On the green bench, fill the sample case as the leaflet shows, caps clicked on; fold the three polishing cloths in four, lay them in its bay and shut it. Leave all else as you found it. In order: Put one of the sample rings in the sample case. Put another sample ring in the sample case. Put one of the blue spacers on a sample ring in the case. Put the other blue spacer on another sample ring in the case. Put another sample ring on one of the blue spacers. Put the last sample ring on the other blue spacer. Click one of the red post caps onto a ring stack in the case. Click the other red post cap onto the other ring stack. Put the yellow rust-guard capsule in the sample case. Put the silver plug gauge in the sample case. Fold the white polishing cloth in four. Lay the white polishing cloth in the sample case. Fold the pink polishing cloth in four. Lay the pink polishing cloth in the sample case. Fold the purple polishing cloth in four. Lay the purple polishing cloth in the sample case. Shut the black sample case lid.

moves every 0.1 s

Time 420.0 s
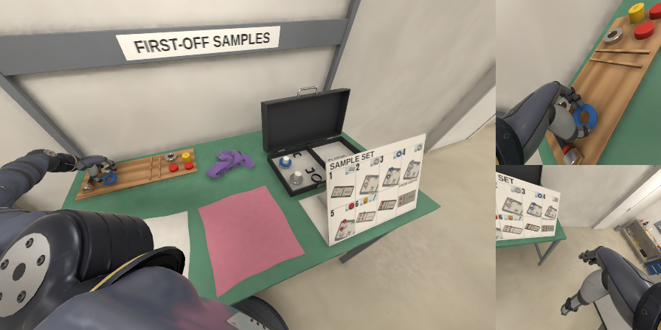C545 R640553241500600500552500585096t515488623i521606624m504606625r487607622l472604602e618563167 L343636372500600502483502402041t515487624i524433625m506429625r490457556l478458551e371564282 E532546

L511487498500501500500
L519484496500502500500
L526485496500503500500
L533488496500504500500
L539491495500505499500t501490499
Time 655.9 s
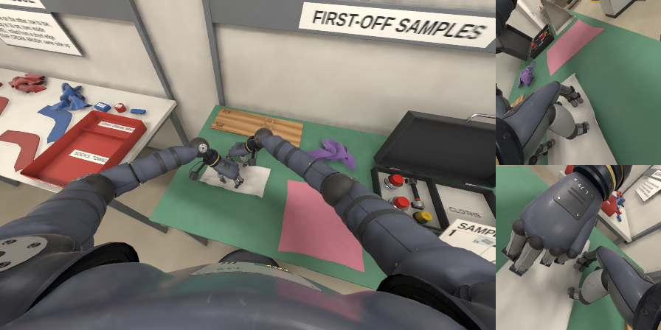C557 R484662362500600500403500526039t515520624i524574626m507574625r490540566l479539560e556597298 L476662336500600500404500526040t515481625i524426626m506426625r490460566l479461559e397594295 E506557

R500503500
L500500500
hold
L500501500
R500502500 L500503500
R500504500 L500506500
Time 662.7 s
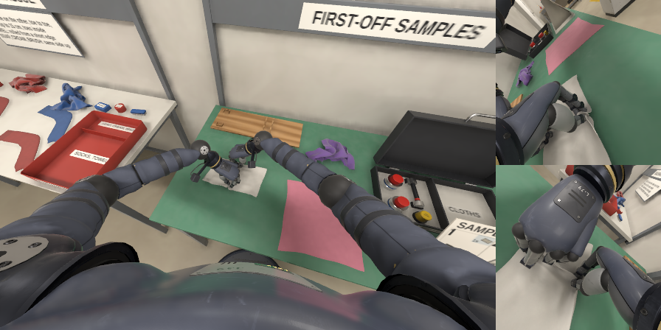C557 R484665362500600500403500526000t514537625i517552626m506551626r490543556l478542551e555598298 L477665337500600500403500526000t515464624i524451625m506449626r490457556l478458551e398595296 E506557

R501491502 L498491499
R501485501 L499485499i495513494m499515492
R501481500 L500481499
R501479501 L500480499
R501479501 L500480499
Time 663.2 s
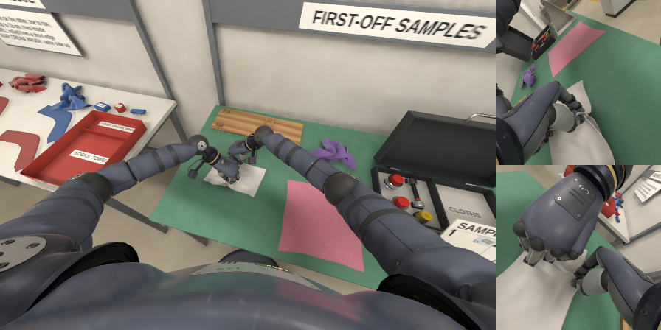C557 R484657361500600500403500526000t514537625i517552626m506551626r490543556l478542551e558597299 L476657336500600500403500526000t512463624i518449625m505450625r490457556l478458551e396592296 E506557

R501480502 L500480499t506471487m500514492
R501482502 L499482499
R501484501 L499485499
R501488501 L500489499499500501500
R501491502 L500492499
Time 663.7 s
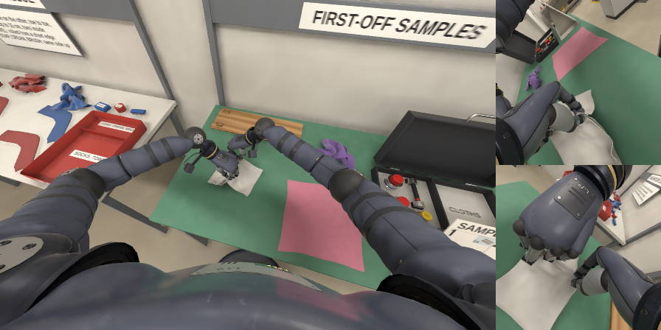C557 R484648361500600500403500526000t514537625i517552626m506551626r490543556l478542551e561594300 L476648336499600500404499526000t512463624i518449625m506450626r490457556l478458551e393589297 E506557

R501495502 L500496499
L500499500500500500500
L500500499
hold
hold
hold
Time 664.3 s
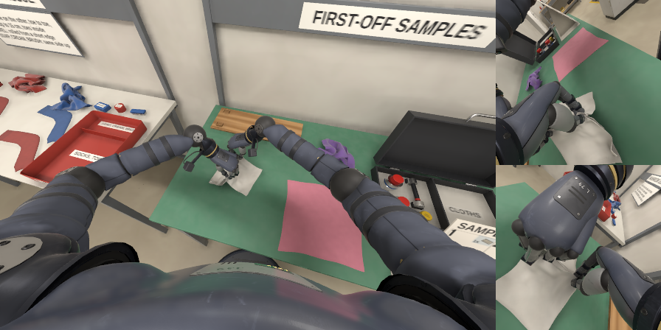C557 R484647361500600500403500526000t515537625i517552626m506551626r490543556l478542551e561594300 L476647336499600500404499526000t512463624i518449625m506450626r490457556l478458551e393588297 E506557

R501494501 L500495499
R501487501 L500488499
R501481502 L499481500
R501477502 L499476499
R501473501 L500472499
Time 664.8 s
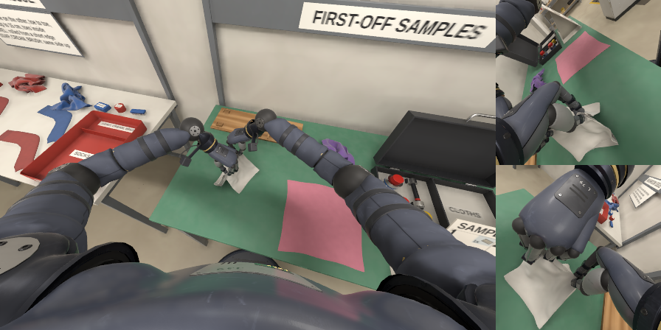C557 R484639361500600500403500526000t515537625i517552626m506551626r490543556l478542551e563592301 L476638336499600500404499526000t512463624i518449625m506450626r490457556l478458551e392586298 E506557

R501470501 L500470499
R501469502 L500468499500499499500
R501469502500500501500e507486507 L500468499500498498500
R503468501501500502500 L502468499499497497500
R504469500501501503500 L504468497499495496500
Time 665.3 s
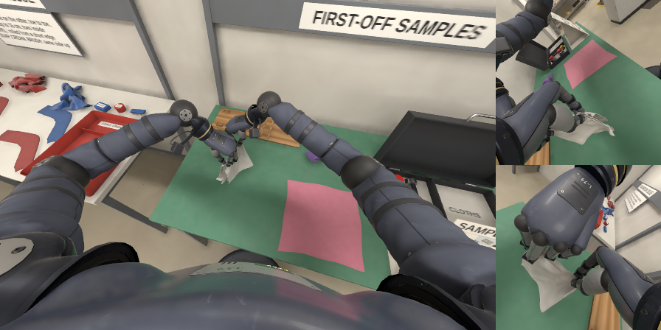C557 R484624361499600500403499526000t515537625i517552626m506551626r490543556l478542551e567586305 L476623336502600500403502524000t512463624i518449625m506450626r490457556l478458551e389580299 E506557

R506470499501501504500 L506468496499494496500
R508470497501500505500 L508469495499495496500
R510470497501500505500 L511470494499495496500
R511471497501500504500 L513471494499495495500
R512471496502500504500 L514472493499495495500
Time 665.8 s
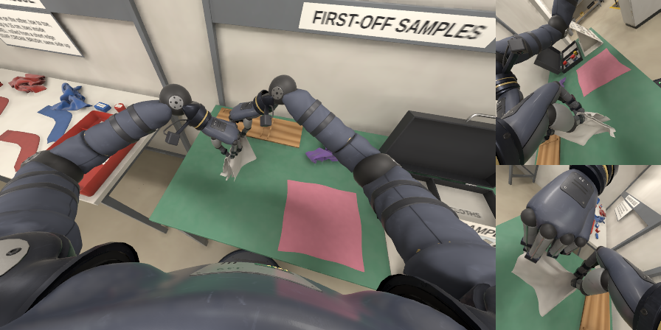C557 R487608359490600502404490526000t515537625i517552626m506551626r490543556l478542551e573584305 L481607334510600499401510514000t512463624i518449625m506450626r490457556l478458551e388576300 E506557

R513472495502500504500 L515473493499494495500
R515473494501500504500 L517473492500495496500
R515473494501500504500 L519474491500495496500
R516474493501500504500 L520475491499495496500
R517474493501500504500 L520476491499495495500
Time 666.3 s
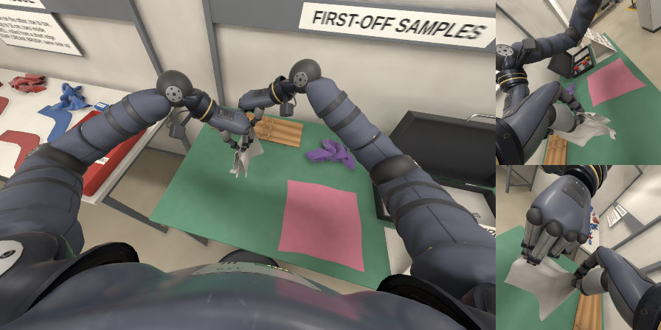C557 R495592355482598505405481525000t515537625i517552626m506551626r490543556l478542551e582581303 L492591330518598500402518504000t512463624i518449625m506450626r490457556l478458551e390574304 E506557

R517475492501500504500 L521476490500495495500
R517476492501500504500 L521477490500496496500
R516479493501500503500 L520481491499496496500
R514483494500500503500 L518484492500497497500
R511487496500500502500 L515488492e522520506
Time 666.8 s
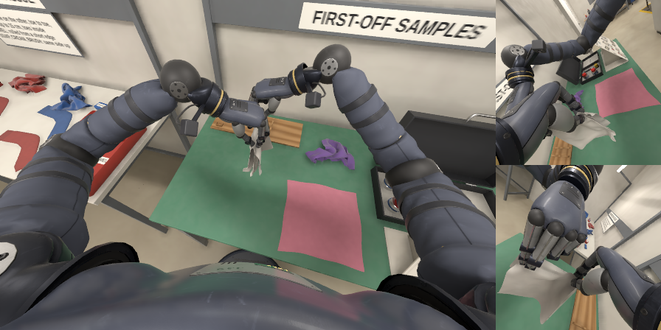C557 R503582352476597506406475525000t515537625i517552626m506551626r490543556l478542551e589579300 L502581325523597501403523497000t512463624i518449625m506450626r490457556l478458551e396572309 E506557

R508490497 L509492495500498498500e532541499
R504494499 L504496498e524533496
hold
hold
hold
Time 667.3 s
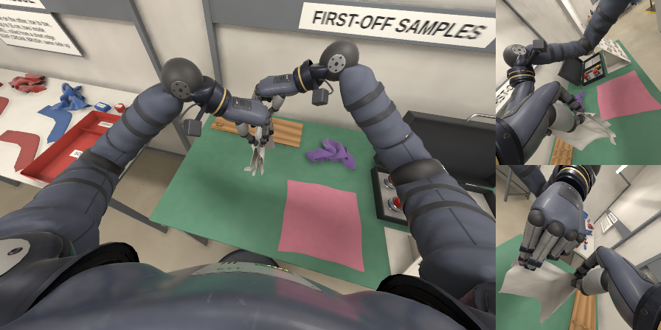C557 R505580351476597506406475525000t515537625i517552626m506551626r490543556l478542551e591579299 L503580325525597501403525496000t512463624i518449625m506450626r490457556l478458551e405583309 E506557

hold
hold
hold
hold
hold
hold
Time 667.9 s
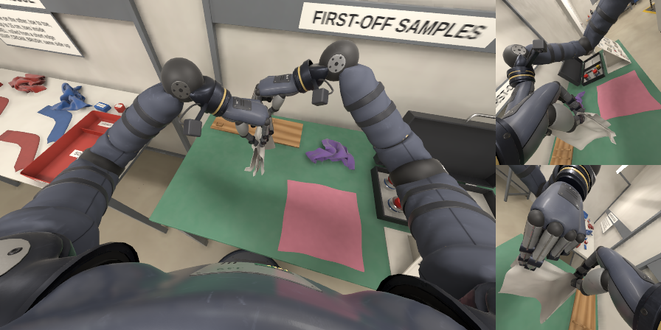C557 R505580351476597506406475525000t515537625i517552626m506551626r490543556l478542551e591579299 L503580325525597501403525496000t512463624i518449625m506450626r490457556l478458551e405583309 E506557

hold
hold
hold
R500496501e502495499 L501496499e501497500
R500489501e502489499 L501489499e501490500
R500481501e501482499 L500482499e500483500
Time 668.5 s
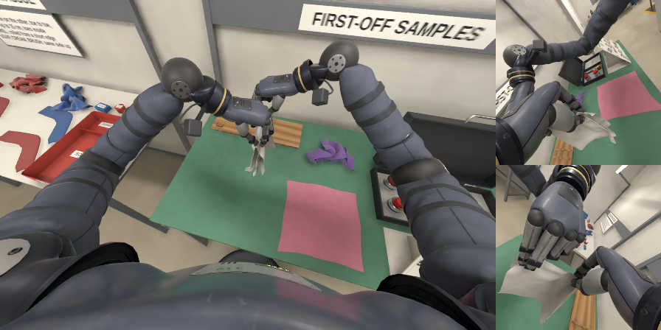C557 R505580351476597506406475525000t515537625i517552626m506551626r490543556l478542551e591578299 L503580324525597501403525496000t512463624i518449625m506450626r490457556l478458551e405583309 E506557

R500475500e501478500 L500476499e501478501
R500472500e500476501 L501472499e502476503
R500475501e500478501 L501474499e501477502
R500479501e501479500 L500478499e500479500
R500480501e501480499 L500480500e500480500
